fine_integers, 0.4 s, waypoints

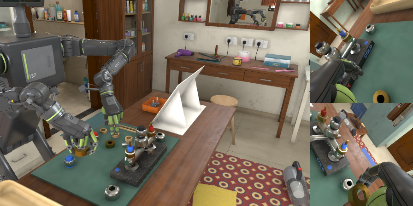R 566 -255 190, 1 1 -100, 86 52 1, 36, tips 14 21 124, 24 73 126, 6 72 126, -10 43 56, -22 42 51. L 462 28 107, 0 0 -100, -85 53 0, 80, tips 15 1 124, 23 -95 126, 6 -94 125, -10 -40 66, -22 -39 60. Base. Camera 1076 -746 652, -42 82 -40, 88 47 3
56592,-25510,18969,15405,27324,175,3642,1396,2109,12395,2359,7297,12582,609,7206,12551,-1013,4284,5569,-2194,4203,5107,46217,2789,10747,15203,-27489,47,8015,1527,93,12448,2341,-9463,12554,592,-9380,12497,-976,-3992,6601,-2163,-3887,5975,0,0,0

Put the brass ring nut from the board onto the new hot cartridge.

56578,-25534,18926,15413,27329,165,2189,1689,4620,11695,2187,5894,12283,568,5969,12155,-969,4196,5659,-2141,4143,5208,45863,2603,5747,15160,-27401,-48,8055,1443,125,12410,2327,-9479,12533,588,-9398,12497,-977,-3999,6617,-2154,-3862,5996,9,4,5
